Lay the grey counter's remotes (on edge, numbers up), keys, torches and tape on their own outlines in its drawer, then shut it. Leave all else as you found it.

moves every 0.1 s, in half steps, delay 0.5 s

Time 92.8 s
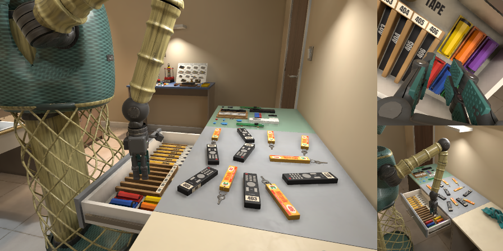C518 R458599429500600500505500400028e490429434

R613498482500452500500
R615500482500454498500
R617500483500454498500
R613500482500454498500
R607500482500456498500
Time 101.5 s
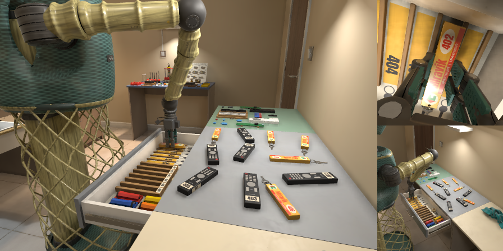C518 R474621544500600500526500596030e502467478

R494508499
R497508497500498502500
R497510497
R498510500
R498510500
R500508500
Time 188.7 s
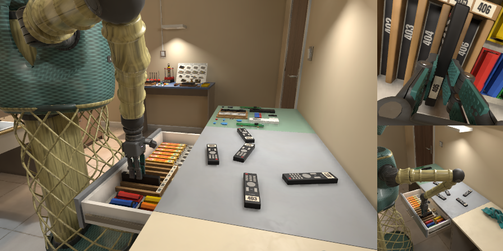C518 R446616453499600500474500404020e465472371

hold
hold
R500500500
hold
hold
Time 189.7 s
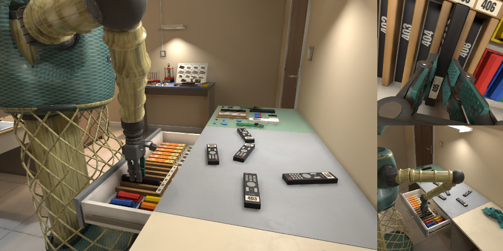C518 R445619453499600500474500404020e465475371

R506456499500494500500
R529440499500478500500
R554430499500460500500
R575426497500444502500e549348596
R587426496498436501500e554332626
R589430497498436500500e535348619
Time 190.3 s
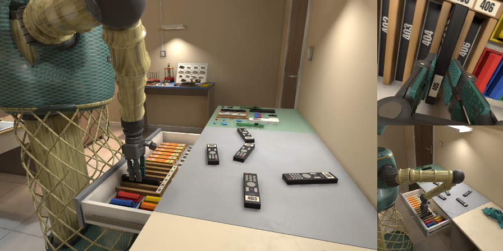C518 R445617453499600500474500404024e464473371

R583434495500436500500e510378595
R578448494500440500500e505404583
R578460494500446500500e509424584
R577470496500450500500e511440583
R572482499498454500500e519454593
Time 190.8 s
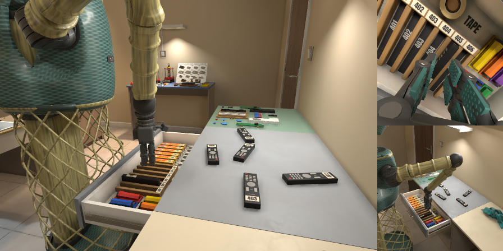C518 R463597452499600500519500402024e473432394

R566492497498456500500e523470592
R569496496500458498500e511492533
R575498495500456498500e496518464
R578500492500452498500e489536427
R582500491500450500500
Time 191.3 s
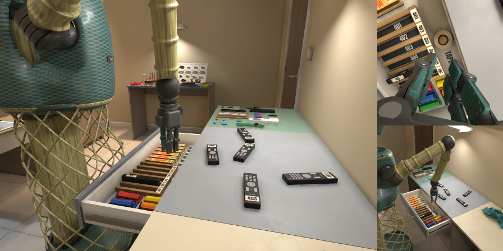C518 R482586451499600500562501421024e475414412

R590500495500446500500
R589498497500446498500
R571500496500456498500e499542461
R546500497500472498500e500530475
R521500497500486498500
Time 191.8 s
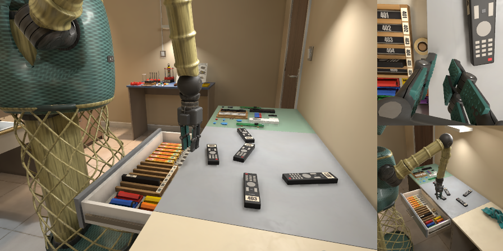C518 R502584449500600500588500453024e476415414

hold
hold
hold
R500500502500500500533
hold
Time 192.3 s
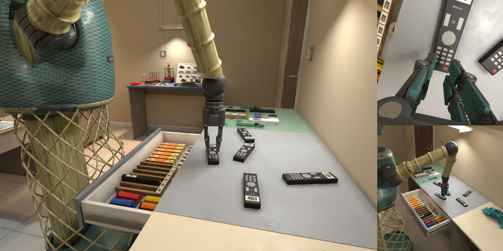C518 R522585448499600500600501493024e475427401

hold
hold
R498506500
R498524501
R495540505
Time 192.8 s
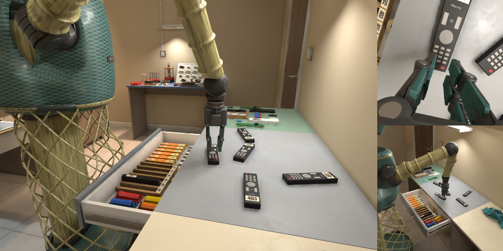C518 R522585448500600500600500495027e475427400

R495548505
R497544503e522526518
R498538501e518528510
R500528500e513520507
R498516500e507510506
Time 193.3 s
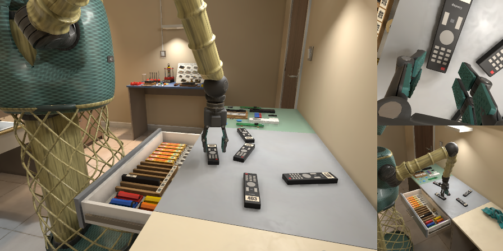C518 R522587448500600500600500495057e476429401

Re501502502
hold
hold
R500500500500502500478
hold
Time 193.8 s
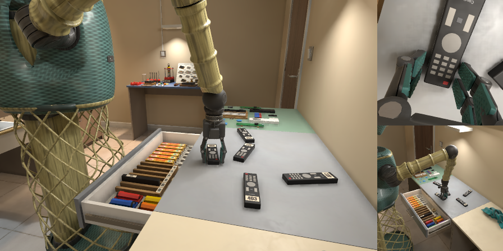C518 R521598449499600500600501495057e482436405

hold
hold
R500492500
R500470500
R499448506500506500500e480462491
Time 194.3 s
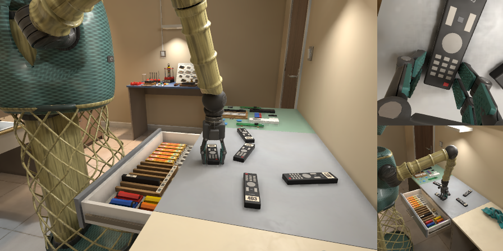C518 R521598449500600500600500494057e482436405

R492440517500522502500e482456500
R487450528499542504500e490460514
R482468539501560504500
R479484544503570505500
R476490548505572505500
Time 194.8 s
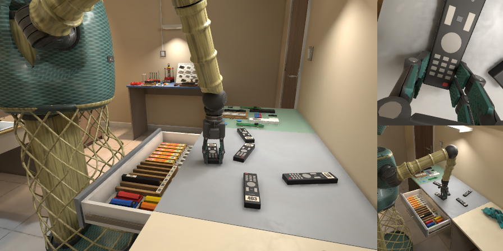C518 R522596449500600500600500494043e481434405

R477488546505572505500
R479488546505572505500e506476545
R476490548507574506500e505476548
R479488546507574504500e504470561
R479488546506572501500e504466569
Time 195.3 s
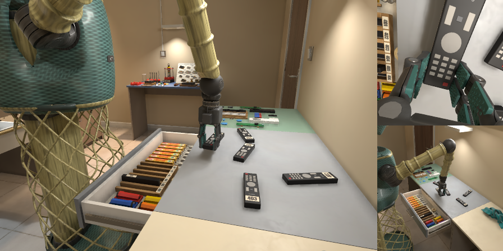C518 R518585457497600501588503453043e480423412

R476488548506572501500e504466579
R476488548510572500500
R478490548517570498500
R478492550528562494500
R478494550546546488500
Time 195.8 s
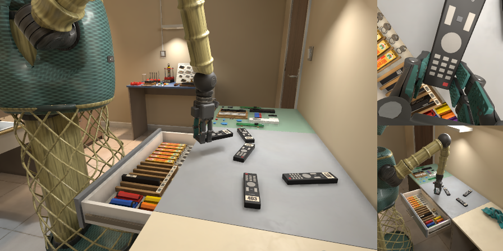C518 R511582470497600509531510405043e482413432

R478498548560532480500e495560351
R481500543564522472500e496588339
R481498543565518468500e497612351
R480496549564518466500e495640357
R478496548563518462500e502656387
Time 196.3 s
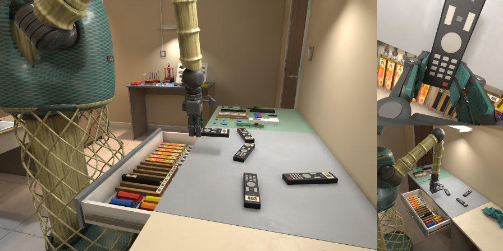C518 R505580482507597521473522406043e482408443

R480498540561518459500e521656447
R480504539559516461500e537652499
R484530533550512465500e547654536
R488558524540508469500e543660551
R491572512528504478500
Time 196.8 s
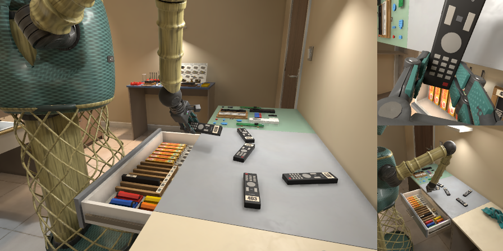C518 R500580496537567564467574442043e482432407

R493572502516500485500e506612516
R496554499e502568511
R498534501500500498500e502534509
hold
R500504500
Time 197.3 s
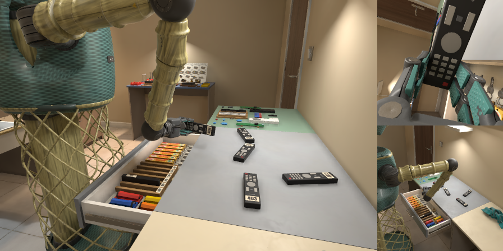C518 R497585505560515578490599488043e491472408

hold
hold
R500498502500500498522
hold
R498500500500500500500
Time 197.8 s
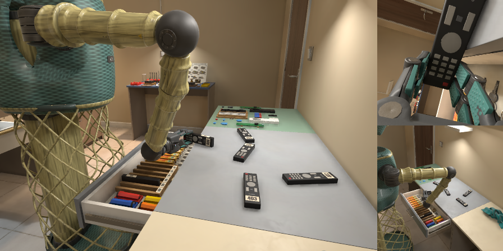C518 R496598505561506579496600496043e492489411

hold
R498500500498500501500
R490496489488500507500
R482490479477500517500
R486484482464500528500
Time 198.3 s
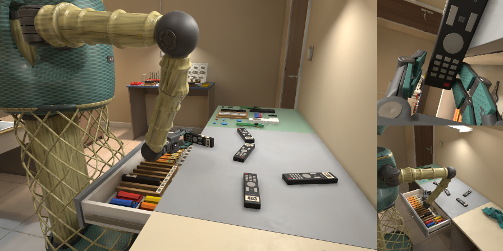C518 R496598505561505579497600496066e492489411

R493480494452500538500
R501480502447498543500e511334573
R505480505444498544500e506330604
R512482503445500542500e502328645
R520484501445500542500e490340672
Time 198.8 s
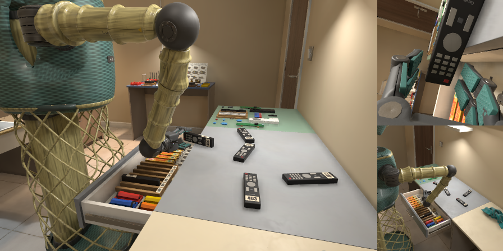C518 R494597502561516578491599487066e492482411

R531488499445500542500e477358684
R538490497445500542500e465384687
R540494495445500542500
R537500499448500539500
R531504501458500531500
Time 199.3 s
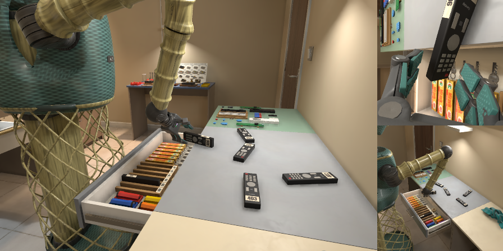C518 R494592501544569558458573445066e495440433

R522506501470500524500
R514502501480500514500
hold
hold
R500500500500500500500
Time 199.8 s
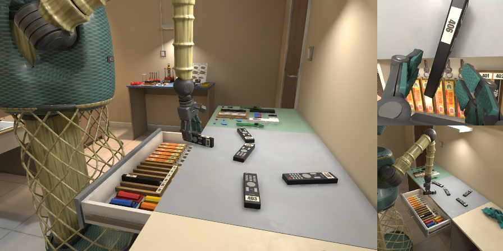C518 R503590500512598515440519422066e487415478

R500502500
hold
hold
R500498500500500500460
R500500500500500500460
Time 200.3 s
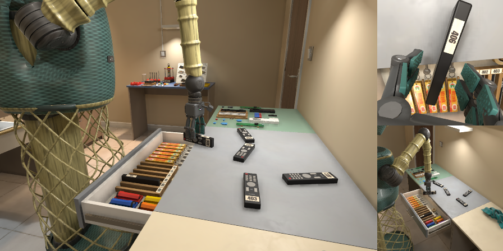C518 R506591500500600500439500421066e485415491

R500500500500500500460
R500500500500500500473
hold
hold
R498492500
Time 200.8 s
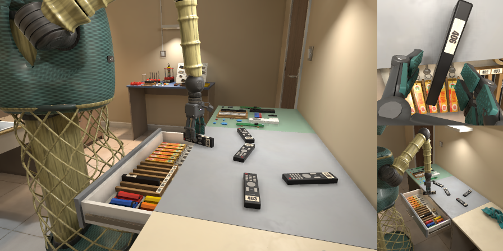C518 R506591500500600500439500421060e485415491

R494474492500498500500
R482464479500496500500
R460476451500492500500
R443492429500488500500
R435500419500484500500
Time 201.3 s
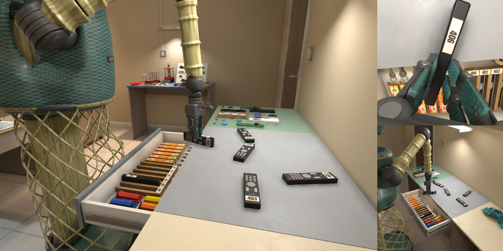C518 R506591500500600500439500421020e485416491

R435502419500484500500
R433502418500484500500
R433502418498484501500
R433502418498486501500
R433502418498486500500
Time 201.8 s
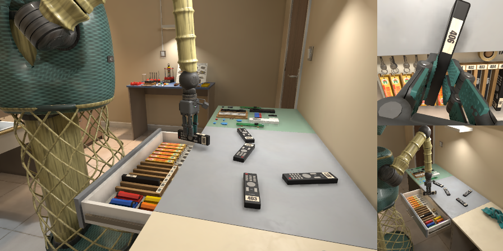C518 R498586490500600500444500417020e482409485

R433502418500484500500e511512472
R435502419500484502500e511516472
R436502417498486501500e511520470
R434508424498486500500e518532478
R433528445498488500500
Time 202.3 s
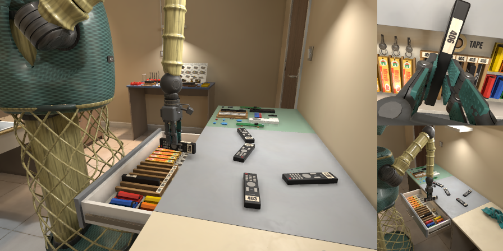C518 R481587468500600500457500410020e484409474

R436550468498492501500
R442566492
R451572509
R456570514
R464560512e524598530
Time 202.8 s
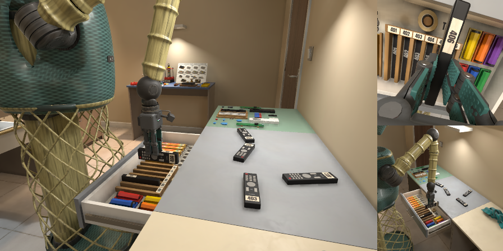C518 R461588444501600501471501404020e489418465

R473548508
R480536506e511550496
R489518504
hold
hold
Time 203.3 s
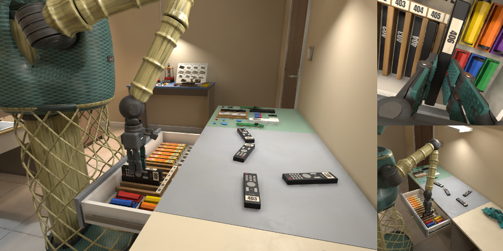C518 R448605443500600500474500404020e499442472

hold
hold
hold
R496502501
R491504502
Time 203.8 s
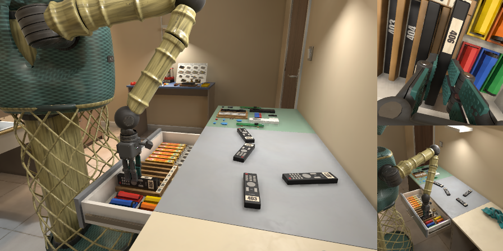C518 R443613444500600500474500404020e501454473

R494508501
R498510500
R500510500
R500510500500500498500
R500510502
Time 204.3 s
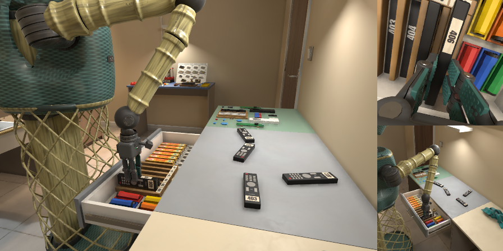C518 R443613444500600500474500404020e501454473

R500510502
R500510500
R500510500
R500510500
R500508500
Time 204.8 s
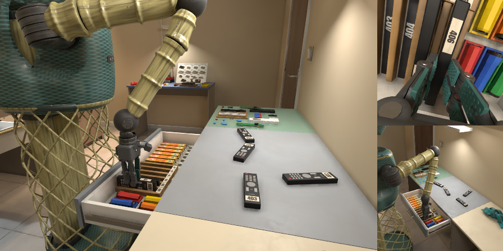C518 R442616444500600500474500404020e502458473

R500504500
hold
hold
R500500500
hold
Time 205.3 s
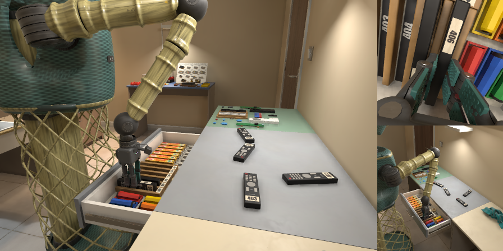C518 R442619444500600500474500404020e503461473

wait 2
R500500500500500500510
R500500500500500500504
R500496500
R500478502
R505456505500502500500
R528442521500508500500
R555438538500516500500
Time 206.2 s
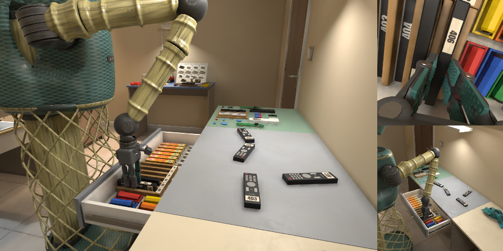C518 R442619444500600500474500404026e503461472

R576438553500524500500
R584442559500526500500
R590444561500528500500
R590444561502528500500
R590442563502528500500
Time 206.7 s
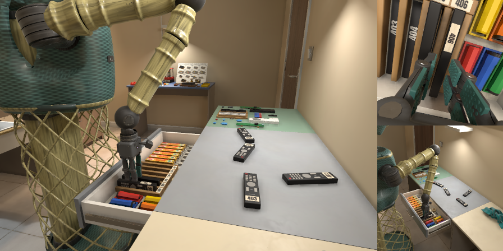C518 R445611446500600500471500404024e501450473

R592446563502528500500
R594456564502528500500
R596466564500528500500
R597480566500526500500
R601492569502526499500
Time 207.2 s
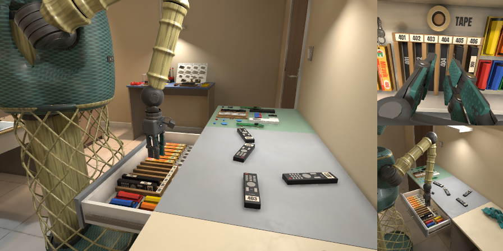C518 R467595462500600499449500414024e490420474

R601498569502528499500
R599500567500528500500
R601500569500526498500e506524545
R600500571500526498500e509528541
R601500569500528498500
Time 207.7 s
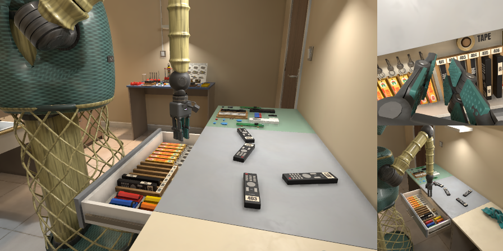C518 R496584481500600499427499432024e482408480

R599500567500528498500
R599500569502528499500e515540524
R600500571502526499500e523546497
R601500567500526498500e528550484
R600500565500528498500e532556479
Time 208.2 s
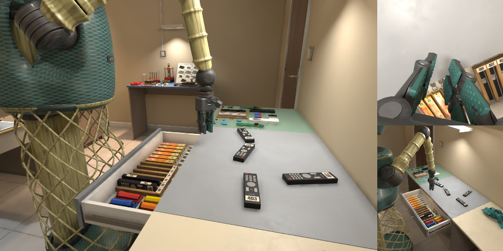C518 R523584500500600500411499454024e484414494

R596500564500526498500e532562477
R586500560500524498500e530564478
R567500545500518498500e523554483
R546500530502512499500e515538487
R523500514502506499500e508520492
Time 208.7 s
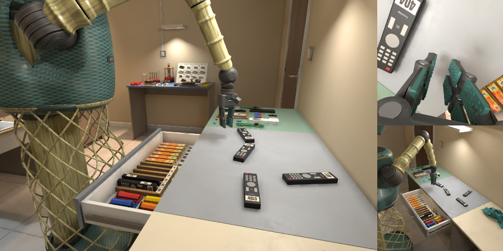C518 R548584517500600500403500475024e488424496

Re503506495
hold
hold
R500500502500500500533
hold
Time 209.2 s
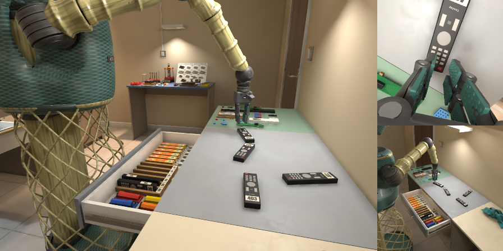C518 R568584531500600500400500495024e495440492

hold
hold
hold
hold
R500502498
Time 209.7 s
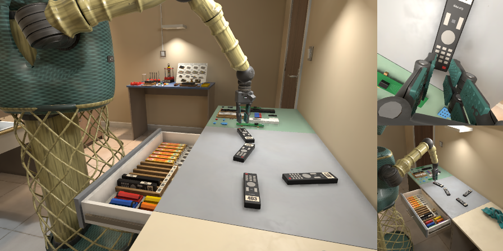C518 R569584532500600500400500496024e496440491

R501520496
R499540496e511532490
R499550496e515542481
R501548496e513542487
R502540499e509536496
R500532502e506528501
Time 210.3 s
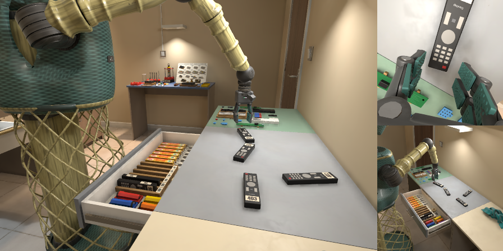C518 R569584532500600500400500495057e496441491

R500518502e503516503
Re500502502
hold
R498498500
R498500500498502500478
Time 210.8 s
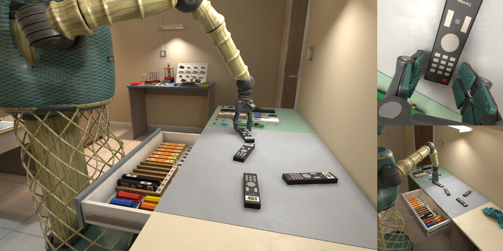C518 R569596531500600500400500495057e499451489

R500500500
R500500500500500500500
hold
R500494500
R500474500
